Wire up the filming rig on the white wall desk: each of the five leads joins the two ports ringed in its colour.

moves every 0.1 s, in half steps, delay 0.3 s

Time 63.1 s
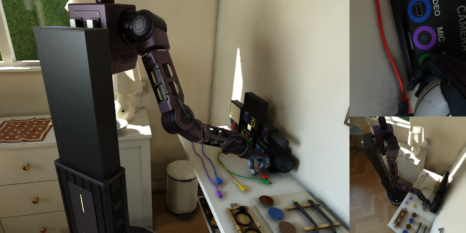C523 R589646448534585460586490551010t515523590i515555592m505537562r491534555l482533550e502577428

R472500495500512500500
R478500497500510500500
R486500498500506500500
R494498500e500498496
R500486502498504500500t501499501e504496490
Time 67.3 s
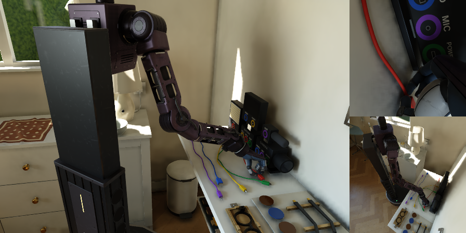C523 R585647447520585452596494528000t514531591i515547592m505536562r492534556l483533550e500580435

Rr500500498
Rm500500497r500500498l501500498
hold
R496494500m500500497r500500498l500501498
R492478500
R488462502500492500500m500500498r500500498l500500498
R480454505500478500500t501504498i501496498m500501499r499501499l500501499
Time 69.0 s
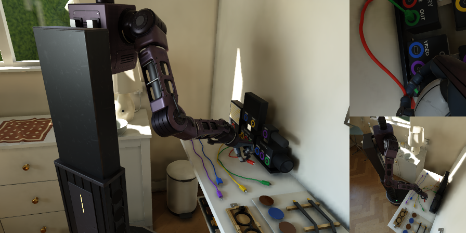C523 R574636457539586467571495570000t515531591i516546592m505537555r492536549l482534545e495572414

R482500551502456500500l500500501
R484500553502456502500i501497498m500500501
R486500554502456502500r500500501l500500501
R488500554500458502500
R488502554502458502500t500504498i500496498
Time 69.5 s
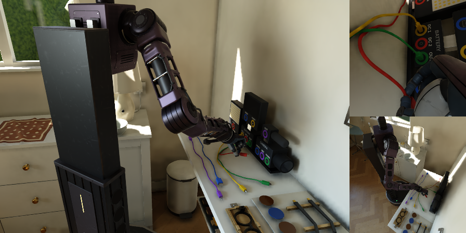C523 R570636469547586483542495591000t514531591i516546592m505537556r492535550l482534545e503566410

R490502556502456502500t500503498i500497498
R494504554502456502500t501503499
R498504554500456502500
R502504558500460502500
R508504564500466502500
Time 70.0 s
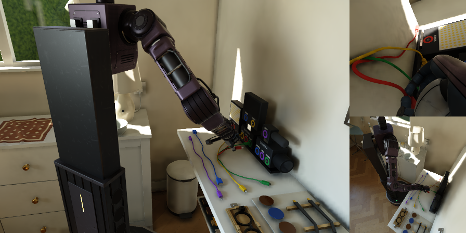C523 R567636482549587501508494599000t514531590i516546592m505537556r492535550l482534545e517559412

R516504567500476500500t501504498i501496498
R528506565500488500500r500500499
R534504551t501505498i501495498m500500499l500500499
R535502537t501503499i501497498
R525500519i500497498
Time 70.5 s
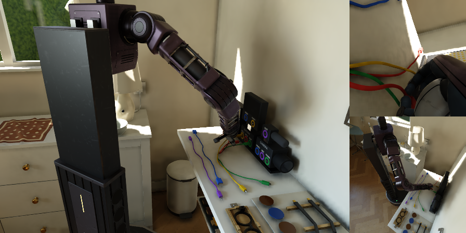C523 R569637497547587514481494598000t514531590i516546592m505537556r492535550l482534545e533553424

R514500508m500500501r500500501l500500501
hold
hold
hold
hold
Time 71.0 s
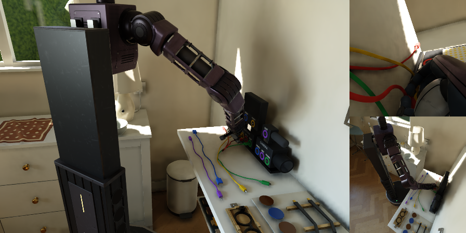C523 R576638503546587514481494598000t514531590i516546592m506537556r492535550l482534545e538552435

hold
R494500500
hold
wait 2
R504500502
R508502502500500502500
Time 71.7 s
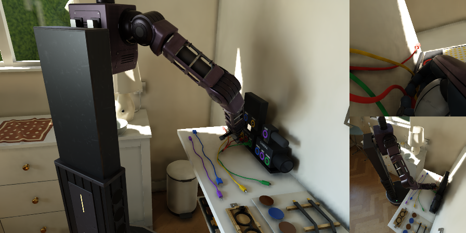C523 R575638503546587514481494598000t514531590i516546592m506537556r492535551l482534546e538552434

R510500502
R508500502
R508498502
R506500502
R508498502
R508498502
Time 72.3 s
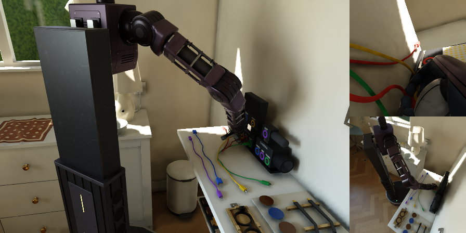C523 R577639503545588514481494598000t514531590i516546592m506537556r492535551l482534546e539552437

R508498502t500504498i501496498
Rr500500499
Rt500505498i501495498m500500499l501500499
Ri501495497m500500498r500501498
Rt500506498i501494497l500501498
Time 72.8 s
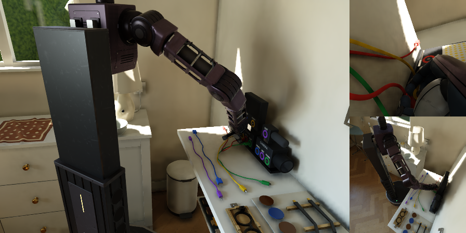C523 R578639503545588514481494598000t515531590i516546592m506537556r492535551l482534546e540552438

R504498502m500500498r500501498
R508496502
R512496502
R514496502
R516496503
R518498503
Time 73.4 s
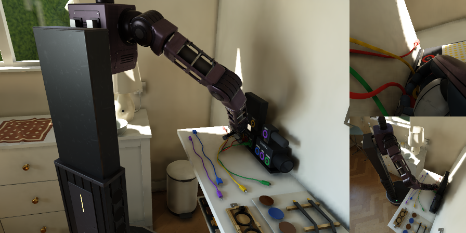C523 R579638503545588514481494598000t516531590i516546592m506537554r492536548l482535544e540551438

R520498503
R518500501
R522498501
R524498501
R526498501
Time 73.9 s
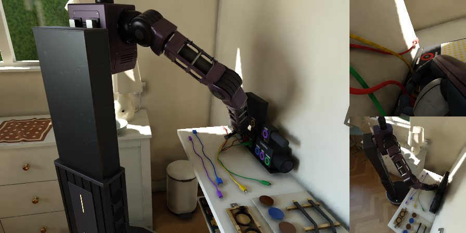C523 R580638504545588514481494598000t516531590i516546592m506537554r492536548l482535544e541551440

hold
R520498501
R510498500
R504498500
hold
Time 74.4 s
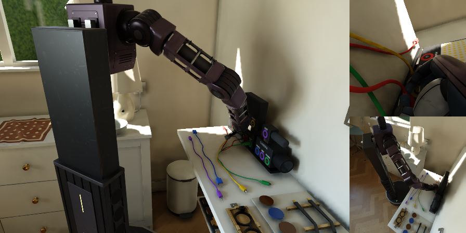C523 R580638504545588515480494598000t517531590i517546591m506537554r492536548l482535544e541551441

hold
hold
R504498500t499504498i501495498
R502494500t499501499i500499499m500500503r499499501l501499502
R494482498t498497500i499504500m500500505r500499504l501497504
R482468491t498496500i498506500m500500505r500498507l500499503
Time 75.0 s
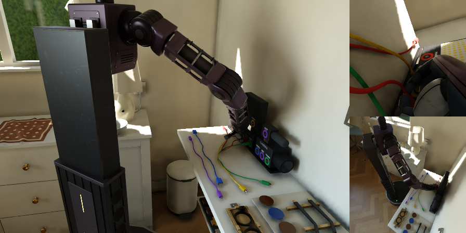C523 R580638504545588514481494598000t516531590i517546592m506537554r492536548l482535544e541551439

R461456477500502500500t499495500i499506500m500500505l500499502
R445452462500506500500t499497500i499503500m500499504r500499504l500500501
R444458446500520500500t500499500l500500501
R454470434500532498500l500500501
R465482423500542498500l500500501
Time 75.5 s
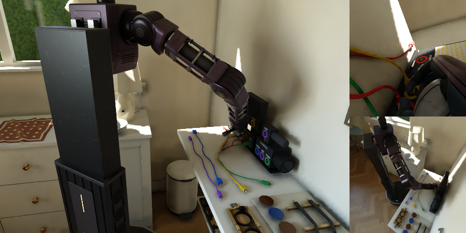C523 R576632501545588514482494598005t515527590i515552592m506537560r492534554l482533547e541548433

R473490417498544496500l500500501
R479496415498546498500l500500502e412528433
R481500415498546498500e412526443
R485502415500546498500e412526453
R485504413498544496500
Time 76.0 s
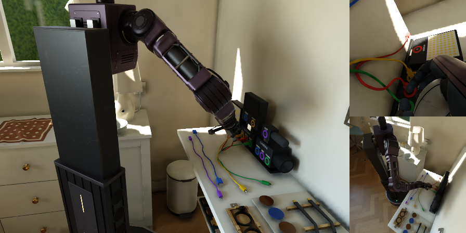C523 R567626484548587501509495599005t515527590i515553592m506536562r492534556l482533549e526551412

R489504414498544496500
R489506414498544496500
R493508416498546498500
R493512416498544498500
R497514418498544498500
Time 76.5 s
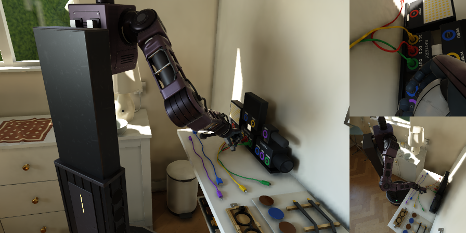C523 R564627461546587481546494589005t515527590i515553592m506536562r492534556l482533550e502557400

R497516418498544498500
R499520422498542498500
R498522430498540498500
R500528444498536498500
R499528464500528498500
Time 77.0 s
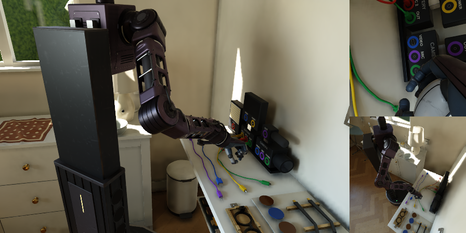C523 R563630441538586466574494567005t515527590i515553592m506536562r492534556l482533550e486563400

R501522484500516498500
hold
hold
hold
hold
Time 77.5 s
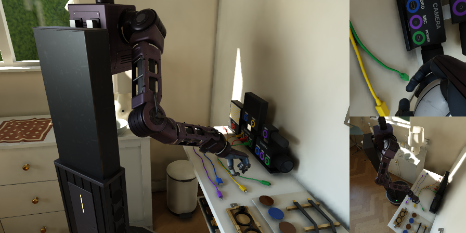C523 R563635432531586459585493552005t515527590i515553592m506536562r492534556l482533550e480568404

hold
R500498502
R502498504
hold
R502498504
R500498502
hold
R498502502
R498520500500508500500
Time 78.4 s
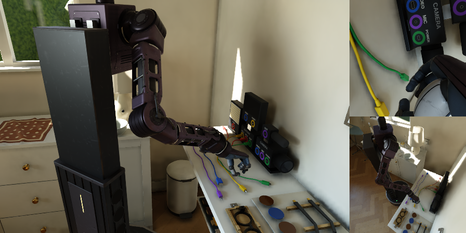C523 R563635432532585459585493552005t515527590i515553592m506536562r492534556l482533550e480568405

R496540496500516500500
R496552496500518500500e494532544
R494550496498514500500
R496540496
R498530496
R500516500
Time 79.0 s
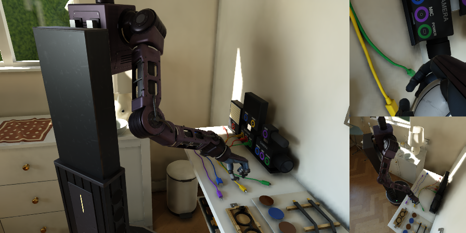C523 R563642431528585456589493544005t515527590i515553592m506536562r492534556l482533550e479573412

hold
hold
Ri500499500
Rt501500501
Rt501504501i501495500
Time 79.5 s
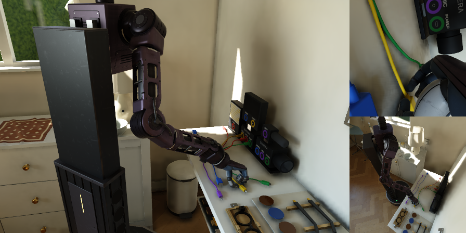C523 R563647430527585455590494542005t514527590i515553592m506536562r492534556l482533550e479575414

hold
Ri501495500
R500502502500500502500t500503500i500495500
Ri500495500
R498502500t500498500i500499500
R498502500500500500500t501502498i501497498r500500499l501500499
Rt501505497i501494497m500500498r500500497l501500498
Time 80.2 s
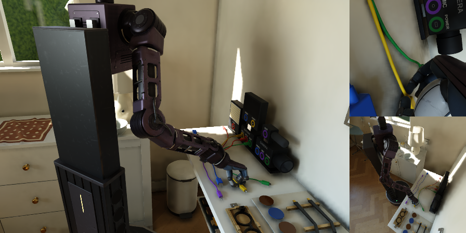C523 R563647430527585455590494543000t514531591i515547592m506536562r492534556l482533550e480575414

Rm500500497
Rl500500498
Rm500500497r500500498l500500498
Rr500500498
Rm500500497r500500498l501500498
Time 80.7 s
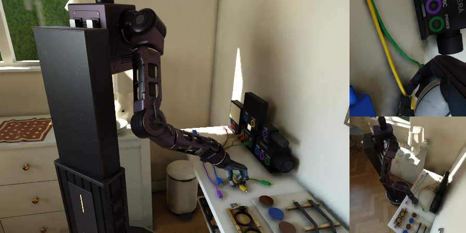C523 R563647430527585455590494543000t514530590i516546591m506536560r492534553l482533548e480575414

R496498500
R494484500m500500497r500500498l500500498
R492468502500498500500
R484452505500486500500t501504498i501496498m500501498r500501498
R472448509500472500500t501503499i501497499m500501500r499501500l500501500
R461454517500460502500m500500502r499502500
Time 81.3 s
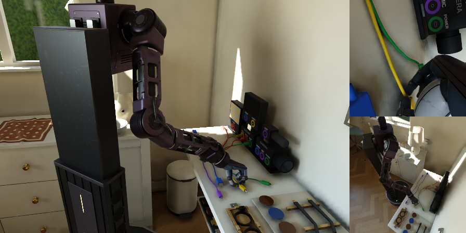C523 R562646430527586455590494542000t514530590i516546592m506536555r492533550l482533545e479574414

R457462526500456502500r500501501l500501501
R457470534500456502500t500504498i500496498
R459474541500456502500t500505498
R462478547502456502500i501495497m500501499r500500499l500500499
R466480551502456502500
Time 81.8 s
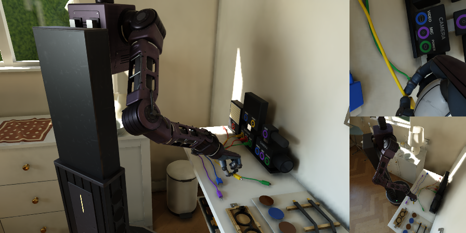C523 R554635434537586465575495566000t515530591i516545592m506537556r492535550l482534545e476562399

R470482555502456502500t501504498i501496498
R476482557500456500500i500497498
R480482559500456500500t501503499m500499501r500500501l501500501
R484482561500456502500t500503499
R488480562502456502500m500500502
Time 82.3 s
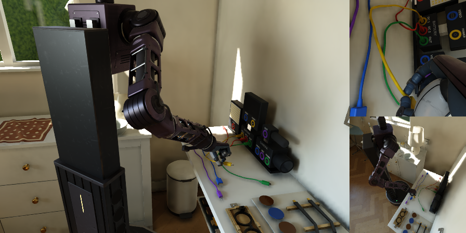C523 R548631445545586479550495586000t515531591i516545592m506538555r492535549l482534544e480555394

R494480560502456502500
R498480560502456502500
R502480560500456502500
R508478560500454502500
R514476563500456502500
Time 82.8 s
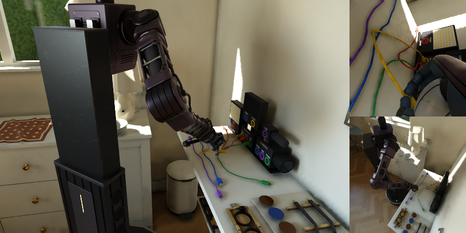C523 R545626460549587498514495599000t514530591i516545592m506537557r492535550l482534545e498547391

R524472569500466502500
R535468577500476502500
R553462582
R569460581500494500500
R584464571
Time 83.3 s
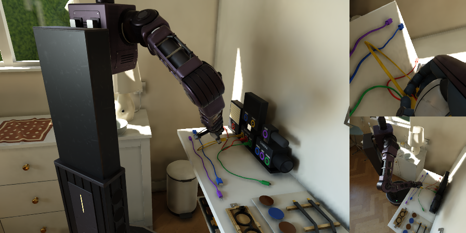C523 R549620476547588513483495598000t514530591i516545592m506537557r492535550l482534545e521539399

R590470559
R589480541
R577488527
R561494516
R546496512
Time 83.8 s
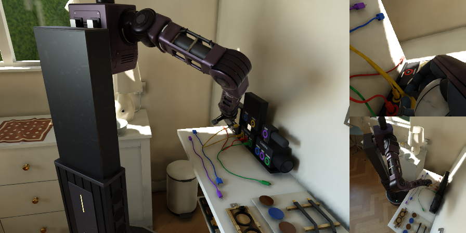C523 R566613490546588514481495598000t514531591i516545592m506537557r492535550l482534545e537533412

R524498507
hold
hold
hold
hold
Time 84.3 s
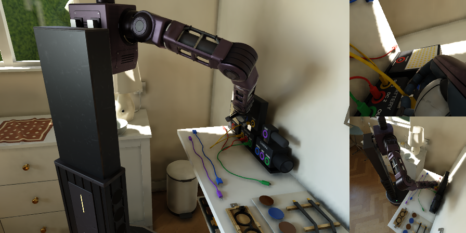C523 R578612493546588514481494598000t514531591i516545592m506537557r492535550l482534545e543529420

hold
R496500500
hold
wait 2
R498502506500500508500
R504502504500500514500
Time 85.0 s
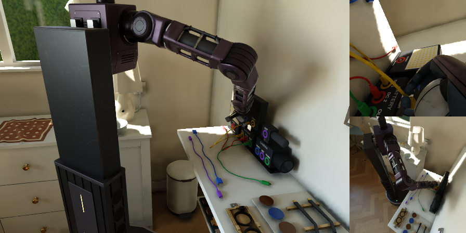C523 R577612493546588514481495598000t514531591i516545592m506537557r492535550l482534545e543529420

R510498502
R508498498498500506500
hold
R500498500
R502500502
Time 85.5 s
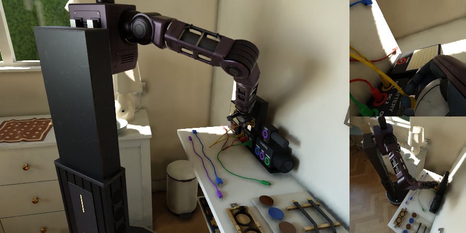C523 R578613494541590514481493598000t514531591i516545592m506537557r492535550l482534545e546526423

R506498502
R508500502
R508500502
hold
R504498502t500504498i501496498
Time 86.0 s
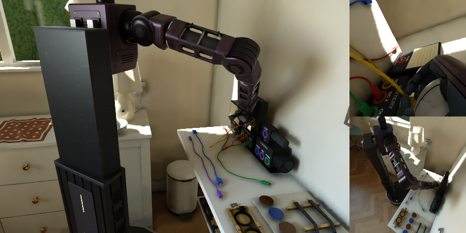C523 R579613494540591513481494598000t514530591i516545592m506537557r492535550l482534545e546526424

Rm500500499
Rt500505498i501495498m500500498r500501499l500500499
Ri501494497
Rt500506498m500500498r499501498l500500498
Rm500500498
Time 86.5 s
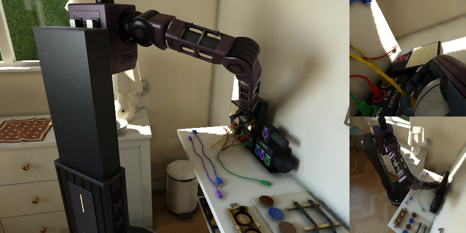C523 R580613494540591513481494598000t515531590i516545592m506537557r492535550l482534545e547526425

R504498502r500500498l500501499
R508496504
R512496504
R516496503
R518498501
R518500501
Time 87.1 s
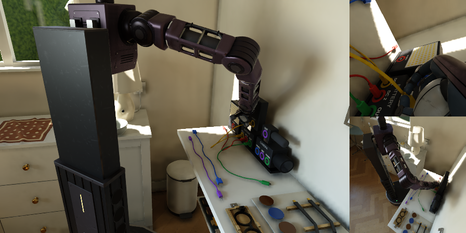C523 R580612494540591513481494598000t516531591i517545592m506537554r492536547l482535543e547526425

R520500503
R524500503
R526500503500502498500
R526500501
hold
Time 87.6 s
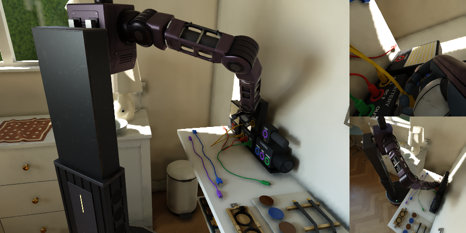C523 R581612494539591514480494598000t517531590i517545592m506537554r492536547l482535543e547525427

hold
R514500500
R504498500
R500498500
hold
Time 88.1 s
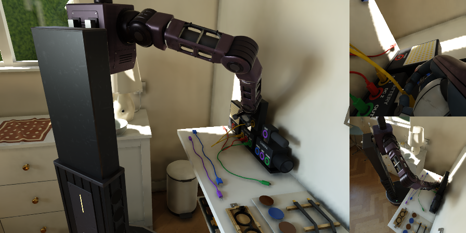C523 R582612494540591514480494598000t517531590i517546592m506537554r492536547l482535543e548526427

hold
hold
Rt499505497i500494497
R498496500t499502498i500498498m500500502r500499501l501499502
R490482498t498498499i499503499m500500505r500499505l500499503
R480468495t498496500i499506499m499501506r500499507l500499504
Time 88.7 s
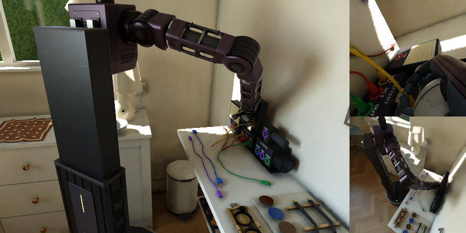C523 R582612494540591513481494598000t517531591i517546592m506537554r492536547l482535543e547525426

R472468491500502500500m499500505r500499506
R468478489m500499504
R470486489500504500500m500499503l500500501
R474488489500504500500r500500501l500499503
R474490489500504500500
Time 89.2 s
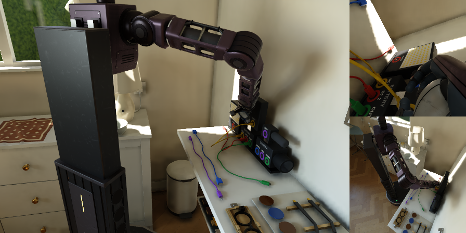C523 R579607493540591513482494598004t515527590i515551591m505537560r492534554l482534547e547522423

R474490487500504500500
R467494479500516498500
R461498469498530498500
R456504456498542496500
R456510452498546496500
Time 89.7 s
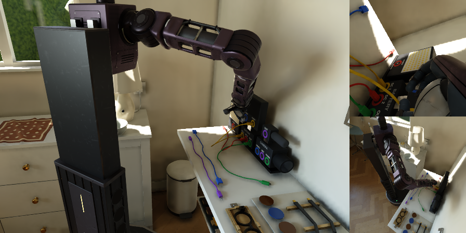C523 R573605490541591512485494599005t514527591i515552591m505537562r492534555l482533550e544520417

R458516452498546496500
R462520455498546496500
R464524455498546498500
R464526455498546498500
R466528455498544498500
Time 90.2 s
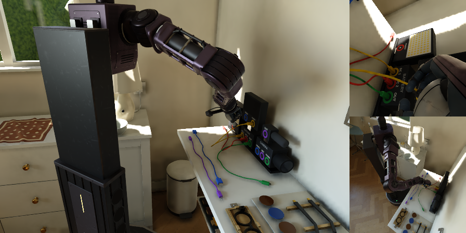C523 R564607479544590496518495598005t514527591i515552591m505537562r492534555l482533550e530532403

R466530453498544496500
R468532451496546496500
R470530453496546496500
R472532455498546498500
R474534455498546498500
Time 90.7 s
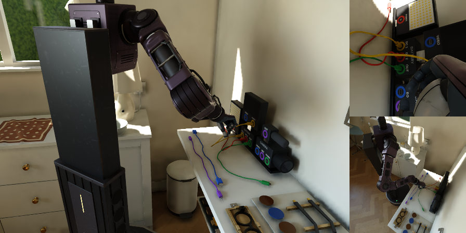C523 R556614467542589479552496585005t514527591i515552591m505537562r492534555l482533550e510548397

R476536455498546498500
R476536453496544496500
R476538453496544496500
R476540455496546496500
R478542457498546498500
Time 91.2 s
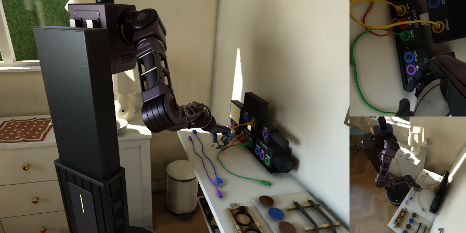C523 R549621455532587464579496561005t514527591i515552591m505537562r492534555l482533550e490560399

R479544459498546498500
R485544467498542498500e471530537
R489542476498536498500
R494528488498524498500
R496514496
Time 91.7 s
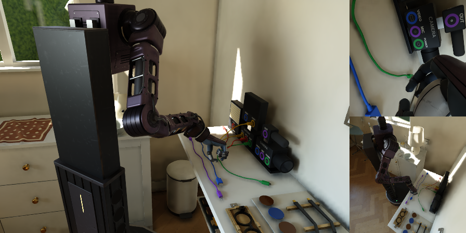C523 R544631444519586453596494528005t514527591i515552591m505537562r492534555l482533550e476569406

hold
hold
hold
hold
hold
R502498504
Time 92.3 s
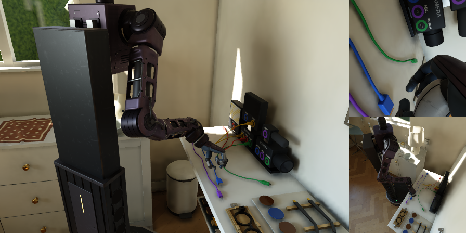C523 R543636441513586450599494515005t514527591i515552591m505537562r492534555l482533550e473573412

hold
hold
R500500502
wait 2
R500520502
R500540500
R500554498
R502548498
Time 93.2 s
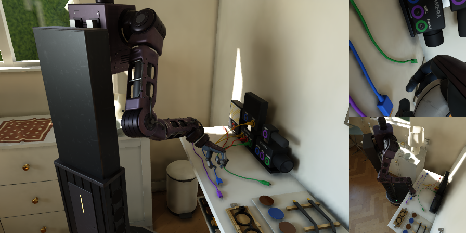C523 R543636441513586450599494515005t514527591i515552591m505537562r492534555l482533550e473573412

R502538498
R500528498
R498516500
hold
R500502502
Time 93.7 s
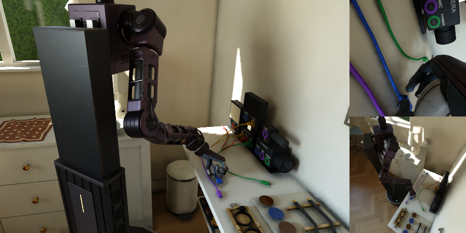C523 R544646441513586450599494515005t514527591i515552591m505537562r492534555l482533550e474576416

Rt501499501
Ri499500501
Rt501504501i500496501
hold
Ri500495500
Rt501503500i501495500
